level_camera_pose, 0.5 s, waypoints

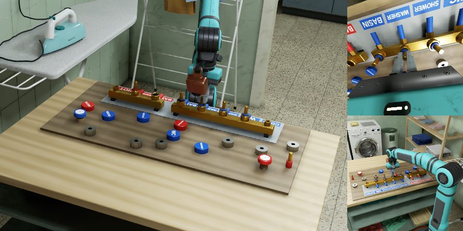R 155 904 1776, 0 100 0, 93 0 -36, 10. Base. Camera 1004, 3 48 88, 100 -6 0
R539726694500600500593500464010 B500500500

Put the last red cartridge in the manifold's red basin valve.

R539726694500600500593500464037
